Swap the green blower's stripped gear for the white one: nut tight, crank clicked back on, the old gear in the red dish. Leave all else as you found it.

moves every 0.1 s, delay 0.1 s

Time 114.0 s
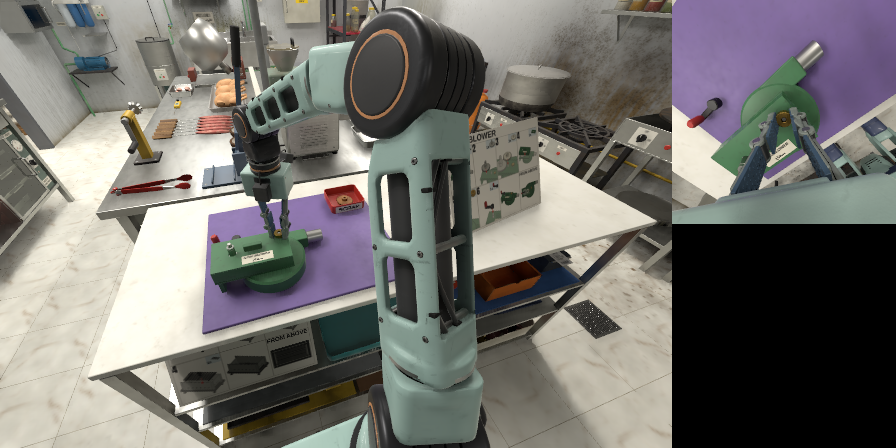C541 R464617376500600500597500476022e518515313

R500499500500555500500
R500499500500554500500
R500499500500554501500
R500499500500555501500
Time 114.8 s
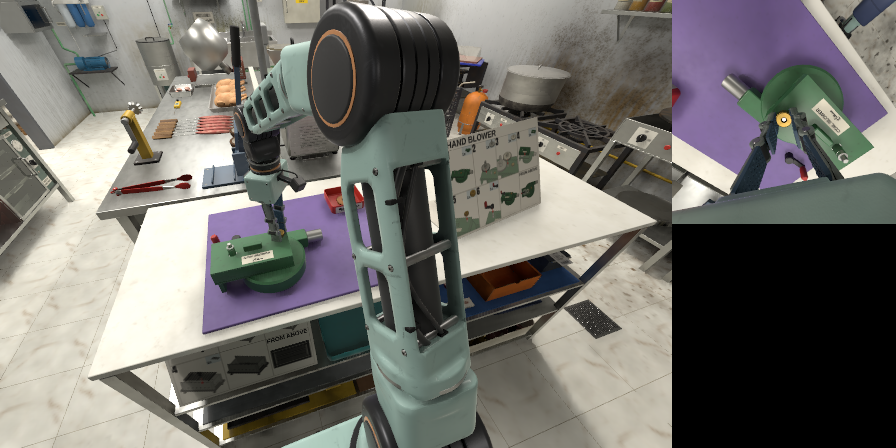C541 R464617376500600500468500405022e510513308

R500499500500554501500
R500499500500554500500
R500499500500554500500
R500499500500555500500
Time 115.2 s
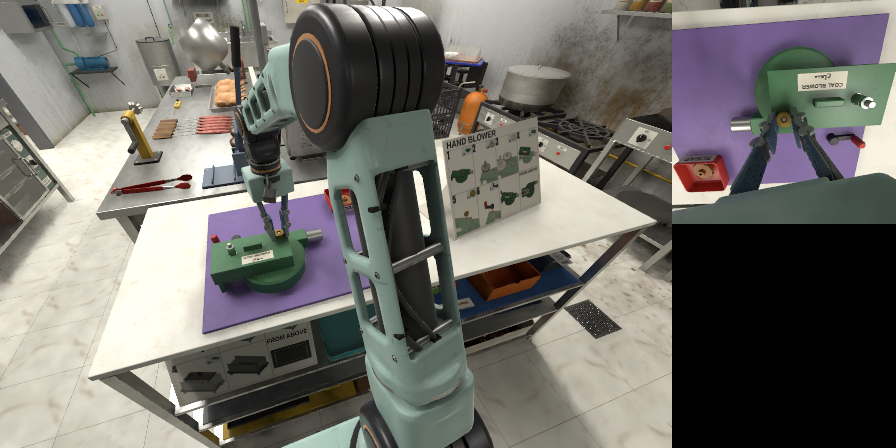C541 R464617376500600500409500459021e506513306

R500499500500555501500
R500499500501555501500
R500499500500554500500
R500499500500554500500
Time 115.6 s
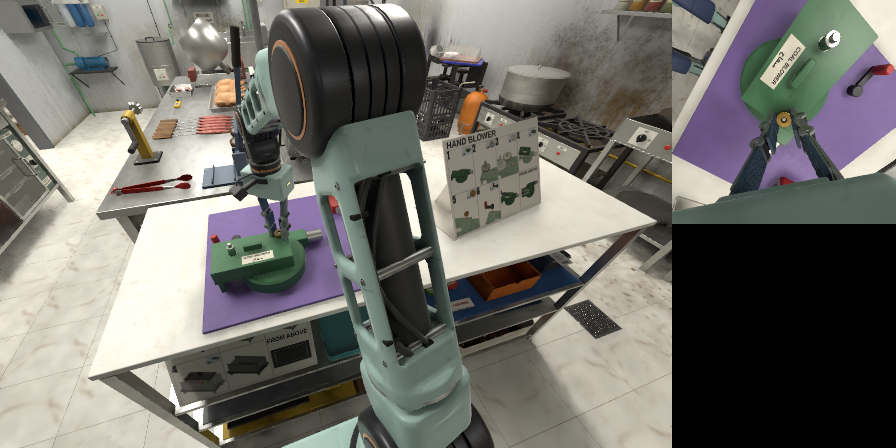C541 R464617376500600500409500541021e503513304

R500499500501555501500
R500499500500555501500
R500499500500554500500
R500499500500554500500
